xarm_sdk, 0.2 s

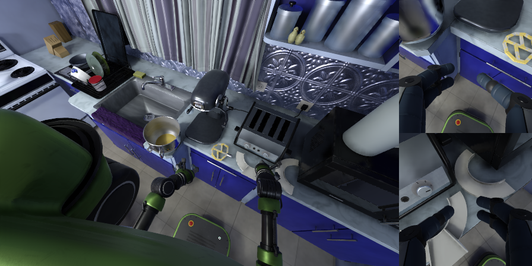R 509 -209 1035, 54 -46 -71, -64 -76 0, 33, tips 0 -26 146, 12 24 147, -12 24 147. L 359 209 1035, 66 24 -71, 34 -94 0, 33, tips 0 26 145, 12 -24 147, -12 -24 147. Base. Head 23 55. Camera 98 28 1786, 53 23 -82, 39 -92 0
right.set_servo_cartesian([509.1, -209.3, 1034.7, -179.9, -45.1, -40.2])
right.set_gripper_position(222)
right.move_thumb(0.0, -25.7, 145.8)
right.move_index(11.5, 24.4, 146.6)
right.move_middle(-11.5, 24.4, 146.6)
left.set_servo_cartesian([359.2, 209.4, 1035.0, 179.8, -44.9, 20.0])
left.set_gripper_position(222)
left.move_thumb(0.0, 25.6, 145.2)
left.move_index(11.5, -24.4, 146.9)
left.move_middle(-11.5, -24.4, 146.9)
base.move(0.0, 0.0, 0.0)
head.move(23.2, 54.8)

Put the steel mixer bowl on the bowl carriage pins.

right.set_servo_cartesian([508.8, -209.1, 1034.9, -179.9, -45.2, -40.2])
right.set_gripper_position(227)
right.move_thumb(0.0, -26.6, 146.0)
right.move_index(11.5, 25.5, 146.9)
right.move_middle(-11.5, 25.5, 146.9)
left.set_servo_cartesian([359.0, 209.5, 1035.0, 179.7, -44.9, 20.0])
left.set_gripper_position(227)
left.move_thumb(0.0, 25.9, 145.2)
left.move_index(11.5, -24.9, 147.4)
left.move_middle(-11.5, -24.9, 147.4)
base.move(-6.3, 8.6, 6.5)
